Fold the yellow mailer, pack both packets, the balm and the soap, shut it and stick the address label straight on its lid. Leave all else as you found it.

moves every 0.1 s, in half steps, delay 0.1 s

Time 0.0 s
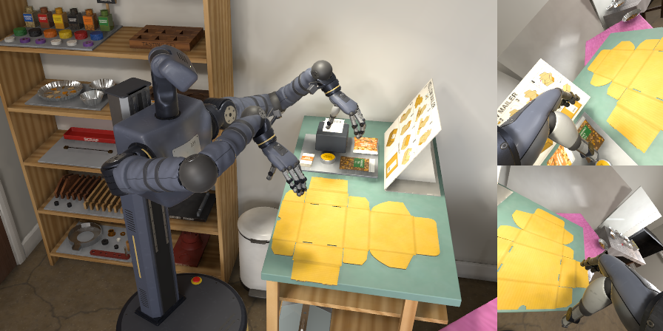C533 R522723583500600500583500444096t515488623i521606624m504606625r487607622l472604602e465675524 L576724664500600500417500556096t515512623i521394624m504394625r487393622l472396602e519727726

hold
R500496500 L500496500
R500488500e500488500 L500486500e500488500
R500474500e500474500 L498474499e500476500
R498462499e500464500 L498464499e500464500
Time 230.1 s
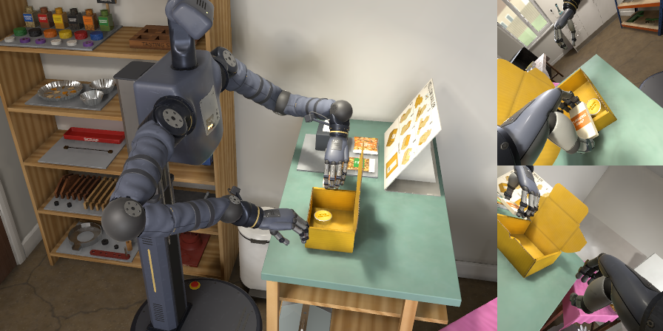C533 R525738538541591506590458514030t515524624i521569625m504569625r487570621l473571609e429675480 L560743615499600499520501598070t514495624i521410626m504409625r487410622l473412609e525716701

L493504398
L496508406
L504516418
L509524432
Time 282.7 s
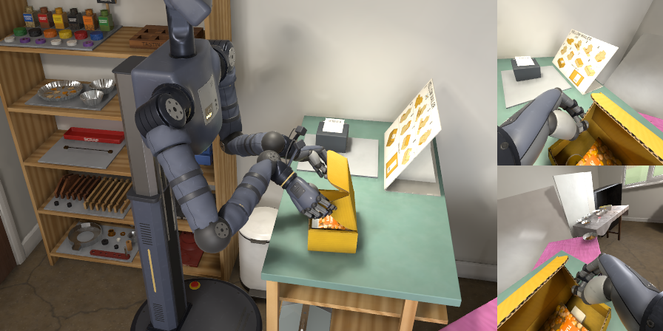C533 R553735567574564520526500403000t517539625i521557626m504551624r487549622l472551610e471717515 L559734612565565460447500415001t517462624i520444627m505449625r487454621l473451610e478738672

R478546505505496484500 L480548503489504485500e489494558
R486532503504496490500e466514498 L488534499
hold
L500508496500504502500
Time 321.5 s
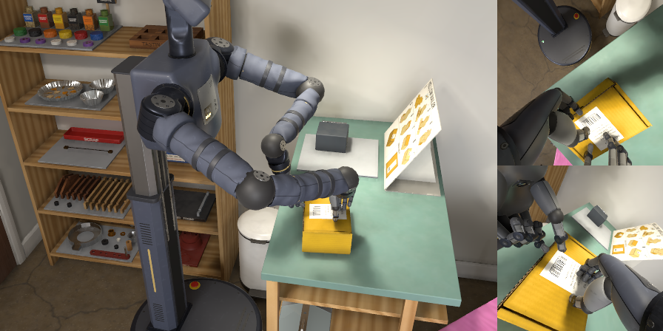C533 R561750581501600501511499599037t516522625i521576626m504572625r487572622l472575609e501680511 L538744590581557488557418492014t515474624i515432625m507457574r490460566l479461560e546685659

Ri499495500 L496494500
Rt496498500i499495500 L484480505
Rt496498500i499494500 L479470517500496504500
R498530490 L486466535500490510500
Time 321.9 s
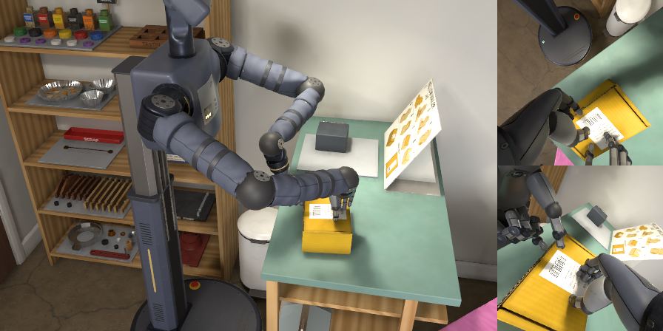C533 R561750581501600501511499599037t516522624i521575626m504571625r487572622l472575609e501680511 L536742590581557488557418492014t515474624i515432625m507457574r490460566l479461560e546684659

Rt496498500i499493499 L502468554497482518500
Ri499492499 L517474567497476522500
R498526492496498502500 L527478571497474524500
R498520492496496502500i500493498m500505501 L529480573497474526500
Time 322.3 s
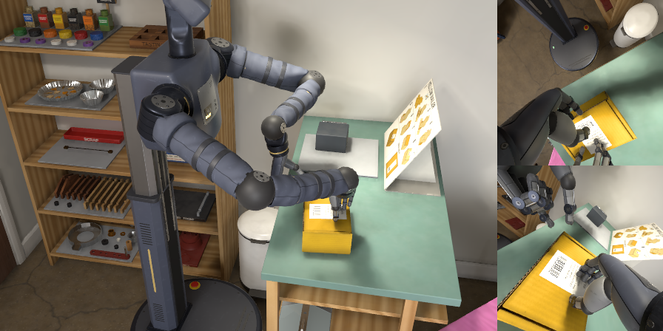C533 R561750581501600502512498599036t515522624i521574626m504571625r487572622l472575609e500680511 L534735602575566496566425501014t515474624i515432625m507457574r490460566l479461560e548682671

R496514494496494502500 L529480573497474526500
R492508496496492502500t496498500i501498499 L527478573499474524500
R482504499i501503501 L527478573499474524500
R470504501i500505501e493492488 L525478573497474524500
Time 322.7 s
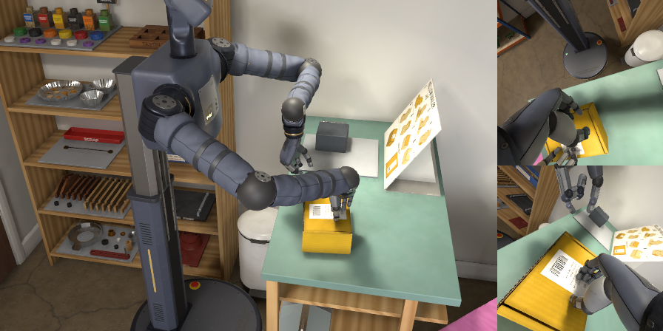C533 R560750581501600500508500600033t513522624i521567624m504573625r487572622l472575609e501680511 L539731618561579507577439516014t515474624i515432625m507457574r490460566l479461560e546679691

R460506502t502501500i500504501m501502502e491488484 L523478575497474524500
R458506502t503501500e485496481 L523478577497474526500
R458506502m501501501e485496481 L519484559497480520500
R458508502t502501500 L511494527500490508500
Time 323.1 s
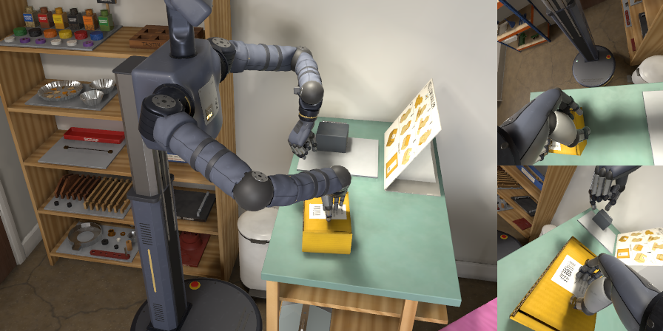C533 R553750581501600500507500600037t513521624i521572625m504574626r487572622l472575609e498678508 L544726635543589515582454534014t515474624i515432625m507457574r490460566l479461560e539674710

R460508500m500501500
R462510500m500500501
R472510499m500500501
R484508499
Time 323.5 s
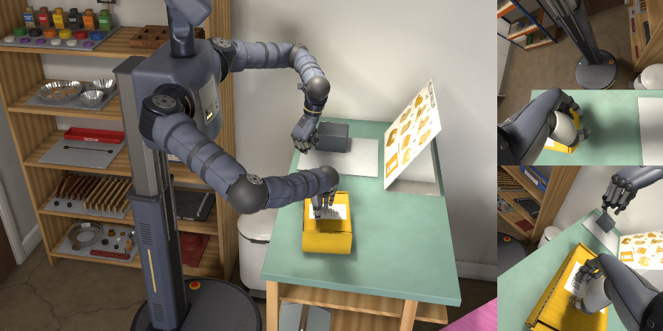C533 R547751582501600500507500600036t515521624i521572625m504573625r487572622l472575609e495677504 L545726639539591517583458537014t515474624i515432625m507457574r490460566l479461560e537674713

hold
hold
hold
hold
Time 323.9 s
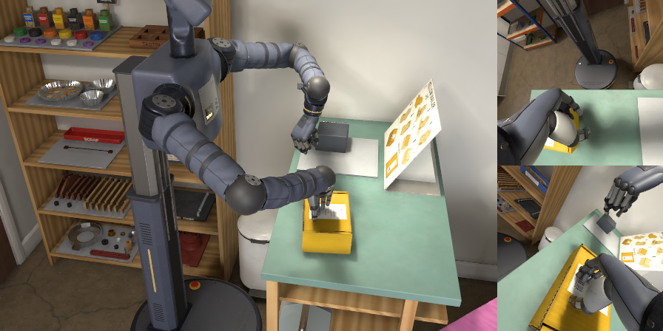C533 R544751583501600500507500600035t515522624i521571625m504571625r487572622l472575609e494677503 L545726639539590517582457537014t515474624i515432625m507457574r490460566l479461560e537674713

R496482496
R497458488
R500446464500508500500
R499452438500516502500m500499499e462464458
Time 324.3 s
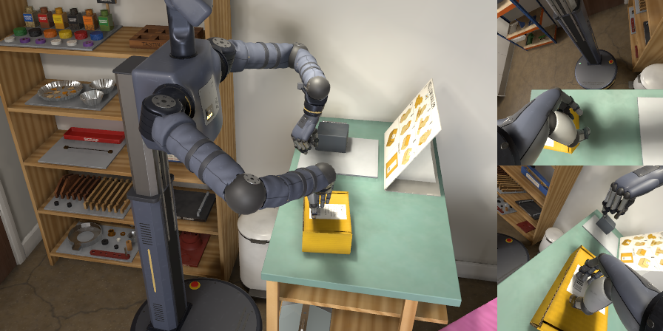C533 R544747581501600500507500600036t515522624i521572625m504573626r487572622l472575609e494675502 L545726639539590517582457537014t515474624i515432625m507457574r490460566l479461560e537674713

R498458420500518502500e452464454
R500462416500518500500
R500464416500520500500
R500464416500520500500
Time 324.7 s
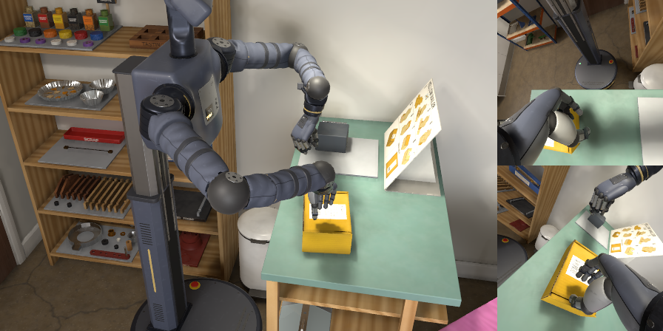C533 R544738568500600500518500598035t515522624i521572625m504572626r487572622l472575609e484668492 L545726638539590517582457537014t515474624i515432625m507457574r490460566l479461560e537674713

R500462416500520500500
R500466422500518500500
R498478452500512502500
R499494484
